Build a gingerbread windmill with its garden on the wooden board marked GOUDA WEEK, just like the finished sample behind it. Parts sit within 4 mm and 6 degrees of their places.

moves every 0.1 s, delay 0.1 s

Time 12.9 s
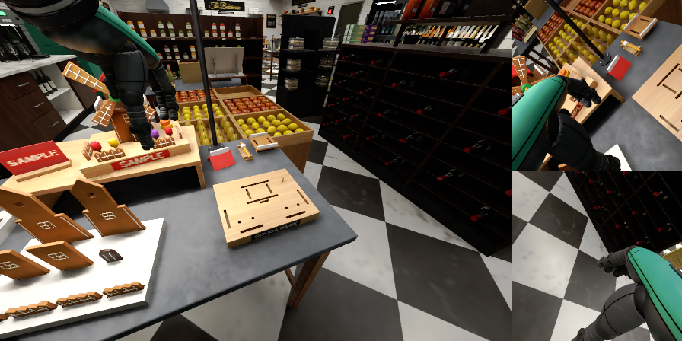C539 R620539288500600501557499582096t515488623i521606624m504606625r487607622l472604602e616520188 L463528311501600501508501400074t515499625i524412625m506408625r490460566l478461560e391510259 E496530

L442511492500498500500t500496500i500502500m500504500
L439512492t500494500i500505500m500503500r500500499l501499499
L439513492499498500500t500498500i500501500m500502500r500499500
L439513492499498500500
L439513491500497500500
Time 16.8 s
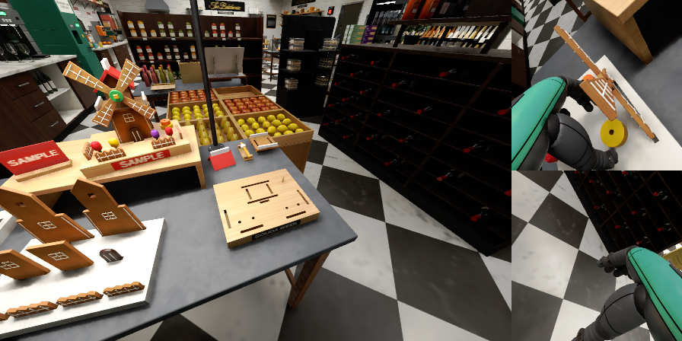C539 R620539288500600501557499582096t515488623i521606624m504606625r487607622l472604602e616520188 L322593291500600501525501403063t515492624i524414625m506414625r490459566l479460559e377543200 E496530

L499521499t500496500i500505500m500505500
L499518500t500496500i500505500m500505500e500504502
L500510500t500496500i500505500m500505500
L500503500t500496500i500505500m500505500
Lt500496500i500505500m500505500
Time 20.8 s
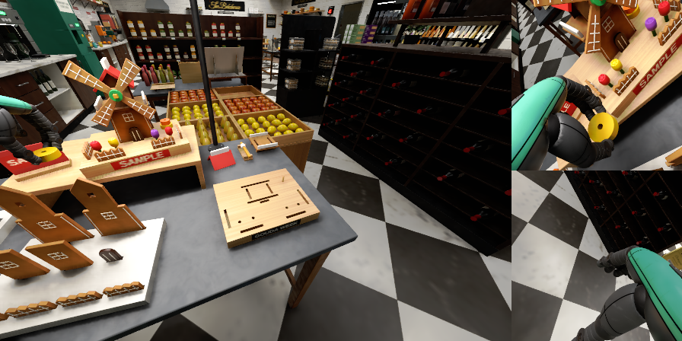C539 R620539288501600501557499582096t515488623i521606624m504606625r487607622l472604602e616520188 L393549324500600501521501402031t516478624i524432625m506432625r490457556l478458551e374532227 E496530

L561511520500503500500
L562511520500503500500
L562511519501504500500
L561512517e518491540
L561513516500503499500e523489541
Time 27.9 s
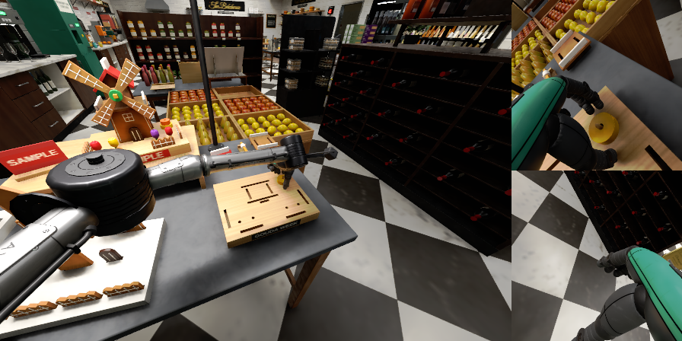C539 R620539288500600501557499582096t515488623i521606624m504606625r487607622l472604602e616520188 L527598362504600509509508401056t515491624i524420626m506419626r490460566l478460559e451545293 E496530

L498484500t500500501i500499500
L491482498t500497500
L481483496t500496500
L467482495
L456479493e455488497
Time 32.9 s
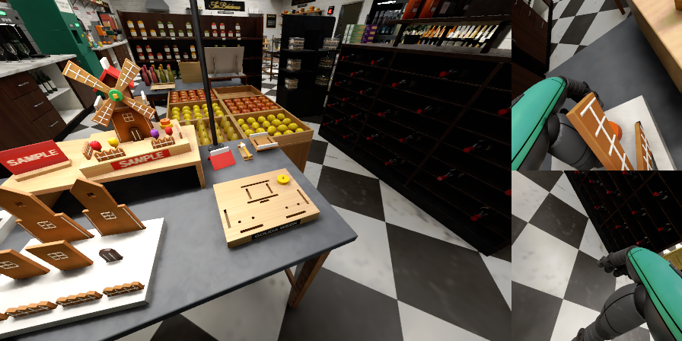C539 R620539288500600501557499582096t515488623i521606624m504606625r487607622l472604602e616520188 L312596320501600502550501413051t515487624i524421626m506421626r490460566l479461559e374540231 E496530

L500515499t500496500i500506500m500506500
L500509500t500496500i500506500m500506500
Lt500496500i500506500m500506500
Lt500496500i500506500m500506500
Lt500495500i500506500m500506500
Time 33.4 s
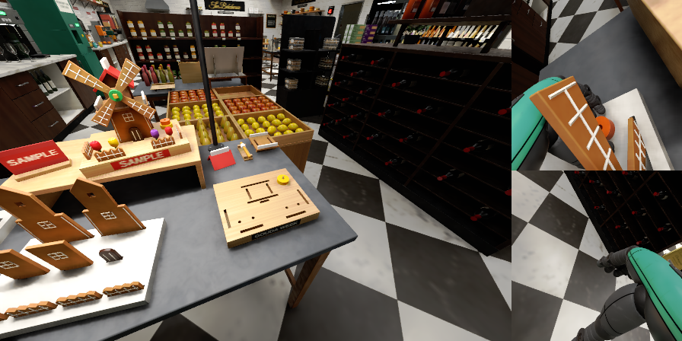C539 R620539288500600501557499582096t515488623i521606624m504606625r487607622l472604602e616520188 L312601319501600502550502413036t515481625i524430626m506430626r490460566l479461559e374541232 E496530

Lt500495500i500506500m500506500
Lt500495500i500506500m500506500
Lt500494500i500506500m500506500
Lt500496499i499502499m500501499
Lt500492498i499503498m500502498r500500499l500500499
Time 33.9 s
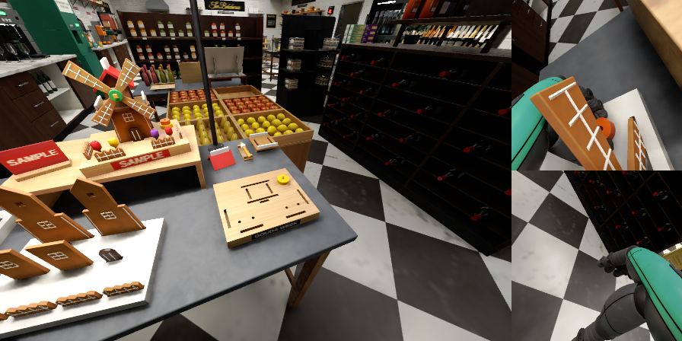C539 R620539288500600501557499582096t515488623i521606624m504606625r487607622l472604602e616520188 L312601319501600502550502413026t515478625i524438626m506437626r490460566l479461559e374541232 E496530

Lt501487497i499504498m500504497r500500497l500500497
Lt501486497i499506498m500505498l501500497
L500500500m500506498r500500497
Lr500500497l501499498
Lr500500497l500500498
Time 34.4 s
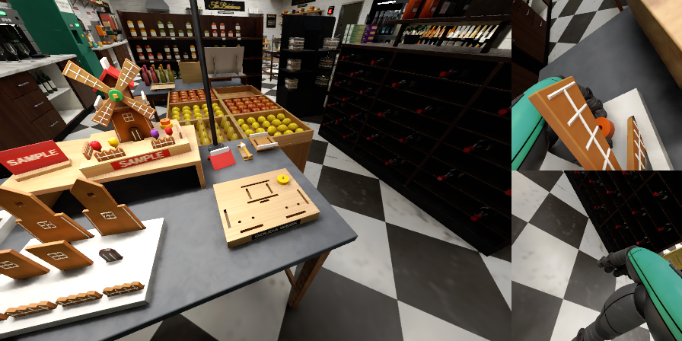C539 R620539288500600501557499582096t515488623i521606624m504606625r487607622l472604602e616520188 L312601319501600502550501413023t515476624i524438625m507437625r490460563l479461556e375541232 E496530

Lr500500497l500500498
Lr500500497l500500498
hold
Lr500499498l500499498
L499501500
hold
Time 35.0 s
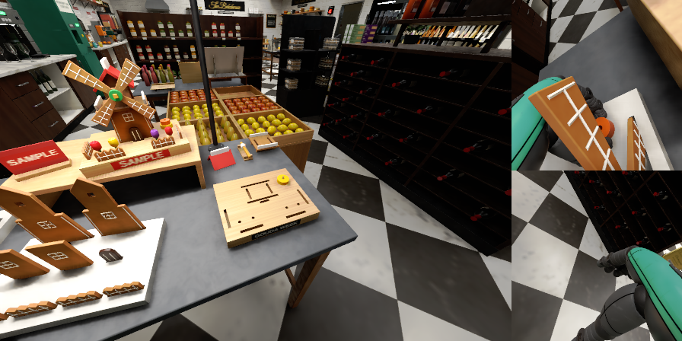C539 R620539288501600501557499582096t515488623i521606624m504606625r487607622l472604602e616520188 L312601319501600502550501413023t515475624i524438625m507438625r491460558l479460552e375541232 E496530

Lr499499499l500499499
hold
L500494500
L500483500r500499499
L500469500
L501457499
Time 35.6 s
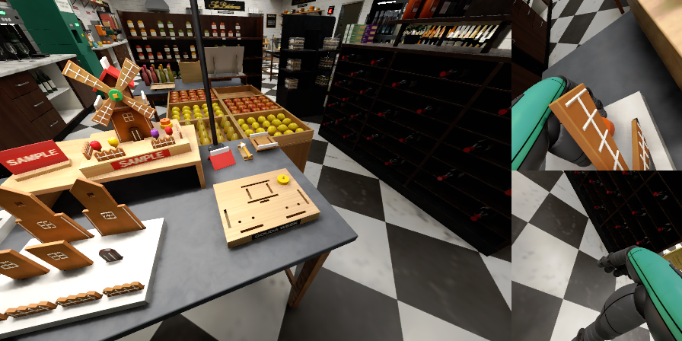C539 R620538288501600501557499582096t515488623i521606624m504606625r487607622l472604602e616520188 L312597319501600502550501413023t515475624i524438625m507438625r490458556l478459551e375540231 E496530

L503448499
L506440501
L510436502
L514436503
L521439505
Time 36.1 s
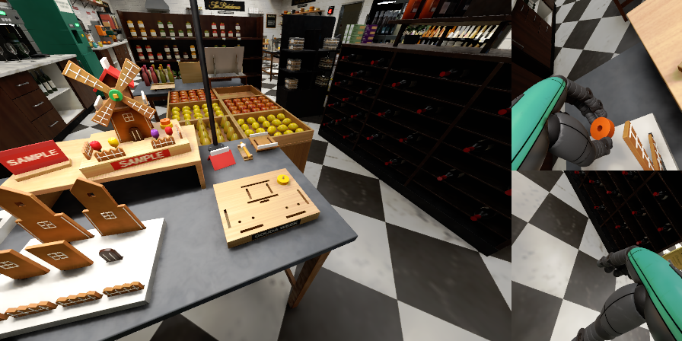C539 R620538288501600501557499582096t515488623i521606624m504606625r487607622l472604602e616520188 L315571319501600503550502413023t515475624i524438625m507438625r490458556l478459551e374536230 E496530

Re500500500 L530442507e502487506
L539450509499501499500
L548461511499502499500
L556475513499503500500
L561488515500504500500
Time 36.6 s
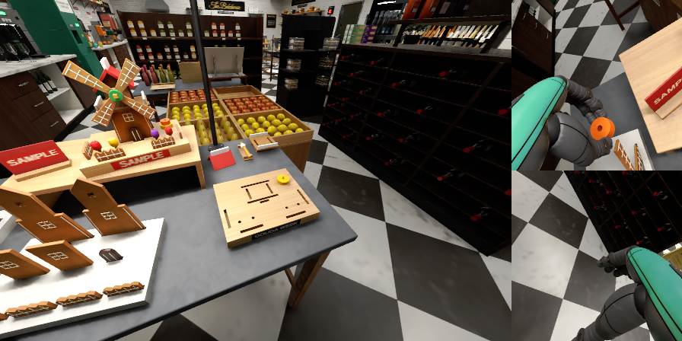C539 R620539288501600501557499582096t515488623i521606624m504606625r487607622l472604602e616520188 L334542323501600502549501413023t515475624i524438625m507438625r490458556l478459551e375531231 E496530

L563498516500504499500
L565506516499504499500
L565510516499505499500
L565512516500505499500
L564512516500505499500e501498511
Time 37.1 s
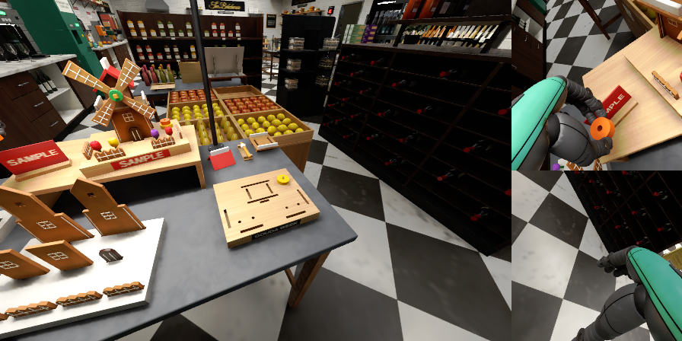C539 R620539288501600501557499582096t515488623i521606624m504606625r487607622l472604602e616520188 L367543331501600502542501409023t515475624i524438625m507438625r490458556l478459551e375532231 E496530

L564511516500505499500e503496516
L564509517500505499500e505495521
L564509517499506499500
L564509516499506499500
L563509516500506500500
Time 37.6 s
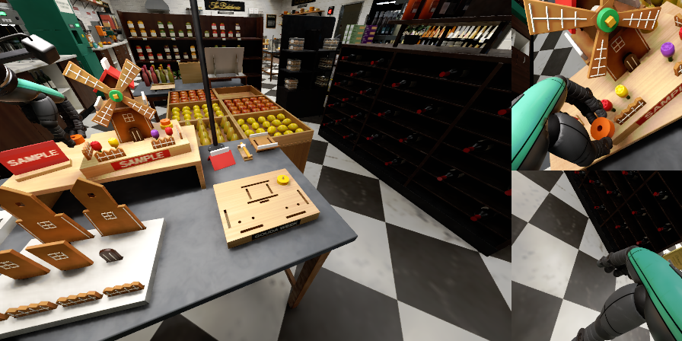C539 R620539288501600501557499582096t515488623i521606624m504606625r487607622l472604602e616520188 L400548340501600501534500406023t515475624i524438625m507438625r490458556l478459551e377530241 E496530

L563510515500506500500
L563511514500505500500e516494532
L563514513500505499500
L562515512501505499500
L562519511500506500500
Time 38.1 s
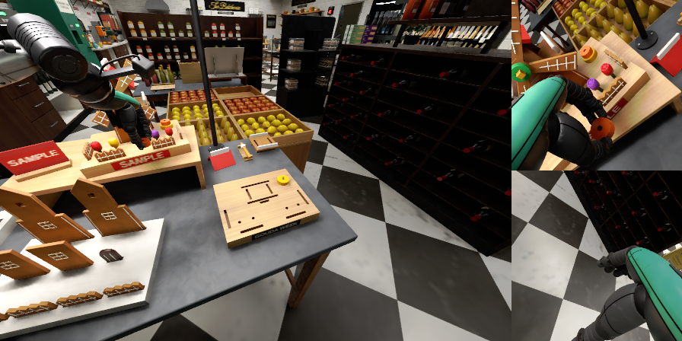C539 R620539288501600501557499582096t515488623i521606624m504606625r487607622l472604602e616520188 L434555348502600501524500403023t515475624i524438625m507438625r490458556l478459551e385529258 E496530

L562520511500505500500
L561522510500505500500e529501532
L560523509501505500500e531501530
L560522508501505500500e534504529
L561523508500504499500e538507528
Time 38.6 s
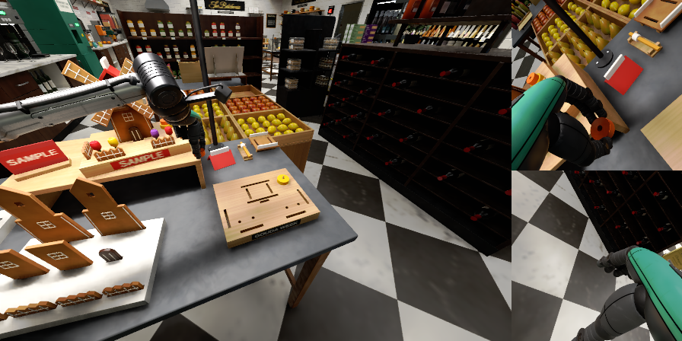C539 R620539288501600501557499582096t515488623i521606624m504606625r487607622l472604602e616520188 L463564352501600500516500401023t515475624i524438625m507438625r490458556l478459551e399529275 E496530

L561523508501503499500e541506526
L561524508501503500500
L560524509501503500500
L560523509
L558522509501501500500e552508513
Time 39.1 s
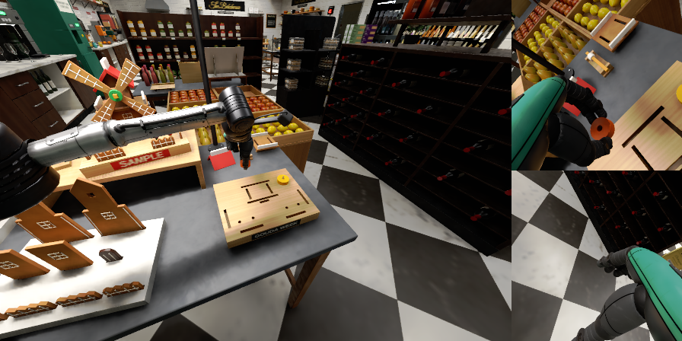C539 R620539288501600501557499582096t515488623i521606624m504606625r487607622l472604602e616520188 L498578357502600500510500400023t515475624i524438625m507438625r490458556l478459551e422534289 E496530

L554520508501501500500e552506509
L547516507e547506505
L539514506
L529511506
L518509504
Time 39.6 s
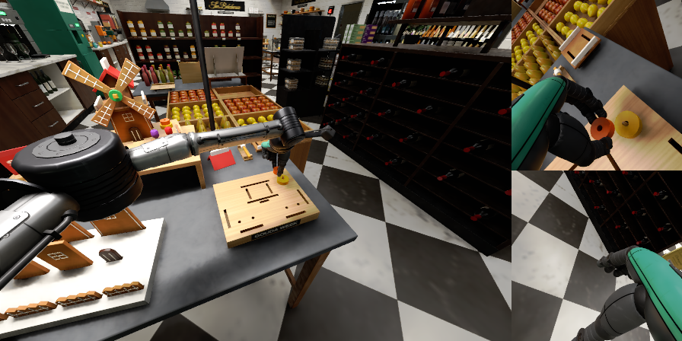C539 R620539288501600501557499582096t515488623i521606624m504606625r487607622l472604602e616520188 L523588361502600500509499400023t515475624i524438625m507438625r490458556l478459551e448538293 E496530

L509506502
hold
hold
hold
hold
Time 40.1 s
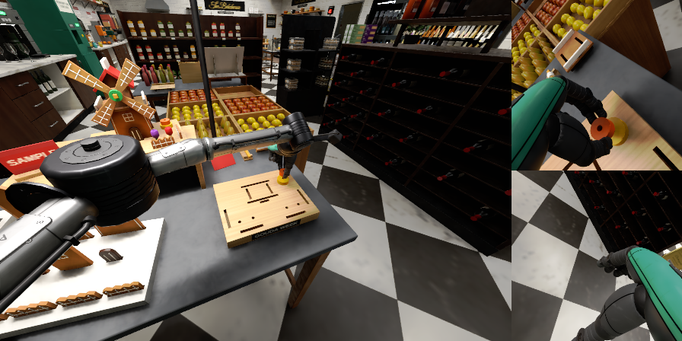C539 R620539288501600501557499582096t515488623i521606624m504606625r487607622l472604602e616520188 L527590362502600500509500400023t515475624i524438625m507438625r490458556l478459551e454539293 E496530

L500500500
L500502501502500500500
L501504501503500500500
L500505500
L500504500
L500504500
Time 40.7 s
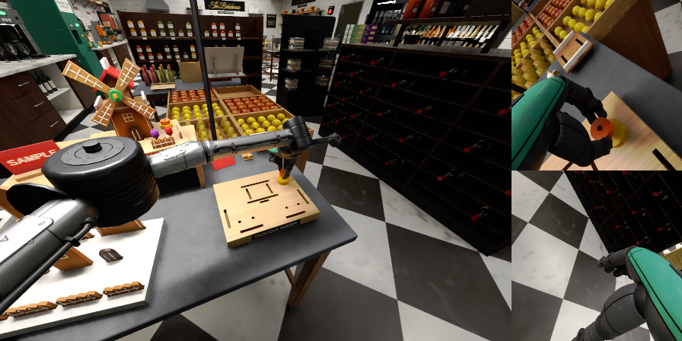C539 R620539288500600501557499582096t515488623i521606624m504606625r487607622l472604602e616520188 L527591362502600503509503400023t515475624i524438625m507438625r490458556l478459551e454540293 E496530

L500504500
L500504500t499488497i500505499r500499499
L500504500
L500504500
L500504500
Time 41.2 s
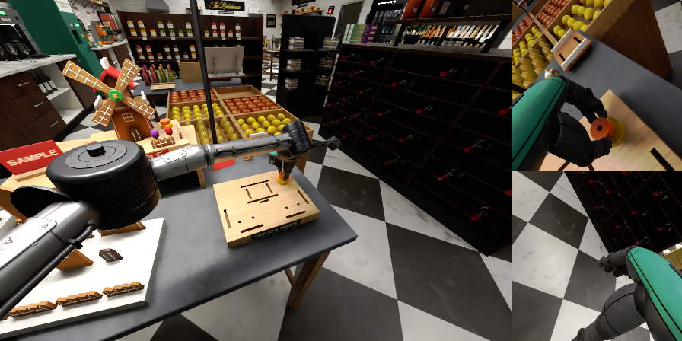C539 R620539288500600501557499582096t515488623i521606624m504606625r487607622l472604602e616520188 L527594362502600503509503400023t515475624i524438625m507438625r490457556l478459551e454541293 E496530

L500504500t502489498
L500504499
L500503499
L500501500
L500500500
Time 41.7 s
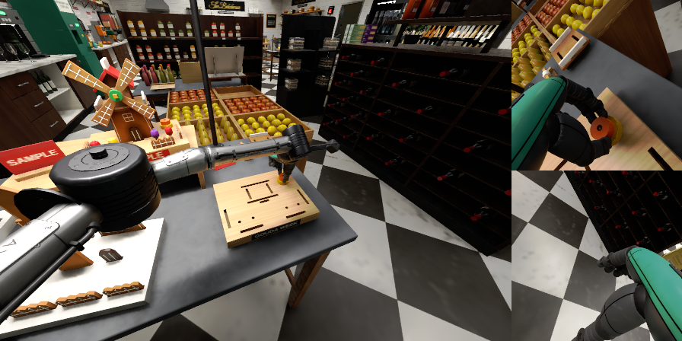C539 R620539288500600501557499582096t515488623i521606624m504606625r487607622l472604602e616520188 L527596362502600503509503400022t514475624i525438625m507437625r490457556l478459551e454542293 E496530

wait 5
Lt502490498m499505499
Lt501496499i499502499m500502499
Lt500501500i500499500m501500500
L500500500i500499500m500499500
Lt500501500i500498500m500498500
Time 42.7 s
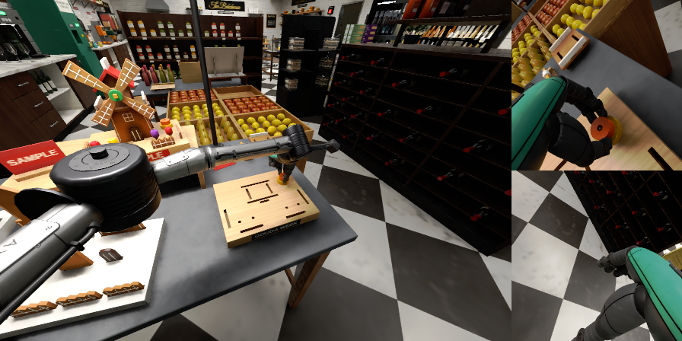C539 R620539288500600501557499582096t515488623i521606624m504606625r487607622l472604602e616520188 L527596362502600503509503400025t515477624i525436625m507437625r490457556l478459551e454542293 E496530

Lt500502500i500498500m500497500
Lt500504500i500496500m500496500
Lt500508500i500490500m500488500r500502504l500500503
Lt500505500m500490500r500501503l500501503
Lt501501500i499494500m500494500r500502506l501502506
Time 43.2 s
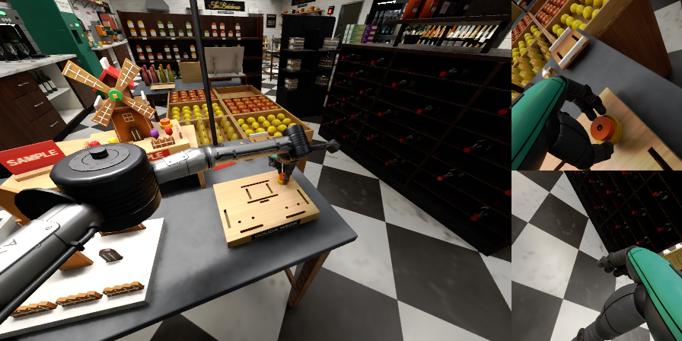C539 R620539288500600501557499582096t515488623i521606624m504606625r487607622l472604602e616520188 L527596362502600503509503400040t514483624i525428626m507427625r490459558l478459552e454542293 E496530

Lr500501504l500501504
Ll500500503
Lt500499500r500500502l500500502
Lr500500502
Lr500500502
Lr500500502l501500501
L500494500
L499486500
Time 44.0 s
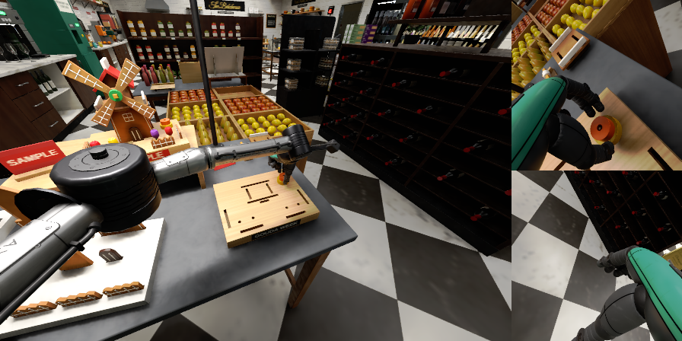C539 R620539288500600501557499582096t515488623i521606624m504606625r487607622l472604602e616520188 L527596362502600503509503400042t515482624i524425626m507424625r490460565l479460559e454542293 E496530

L495482499
L488482497500500501500
L476483494500501502500
L465482491499501504500
L455481488499502506500e459486498
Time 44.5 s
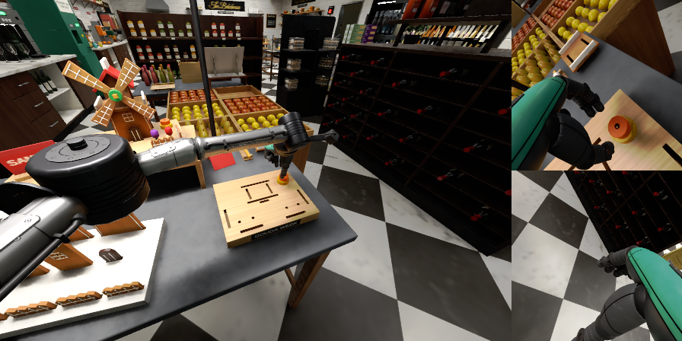C539 R620539288500600501557499582096t515488623i521606624m504606625r487607622l472604602e616520188 L522588361501600503508503400042t515482624i524425626m507424625r490460566l479460559e448539293 E496530

L449480486499503509500e456483495
L445482484498503511500e457484492
L445484483497503512500e458486489
L448485483498503512500e463487488
L452489484498503511500e466490487
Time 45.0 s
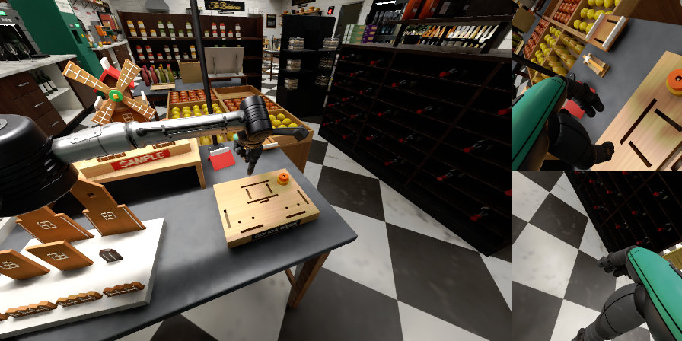C539 R620539288500600501557499582096t515488623i521606624m504606625r487607622l472604602e616520188 L496578354485599502503503400042t515482624i524425626m507424625r490460566l479460559e426532290 E496530

L459491487498503508500e469492486
L465493489499502505500
L474496491
L481498494
L489499497499500501500
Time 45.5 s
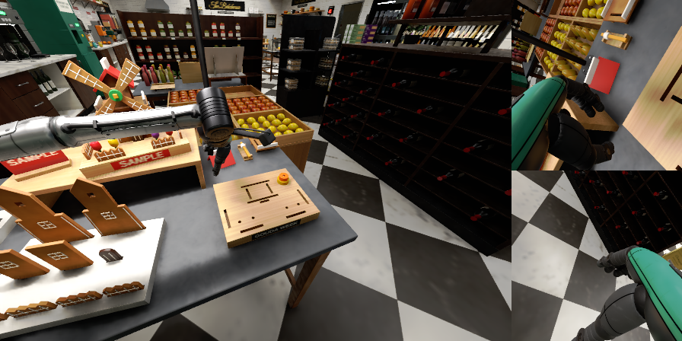C539 R620539288500600501557499582096t515488623i521606624m504606625r487607622l472604602e616520188 L476574347474596502499502400042t515482624i524425626m507424625r490460566l479460559e410528283 E496530

L496500499
hold
hold
hold
B498497503
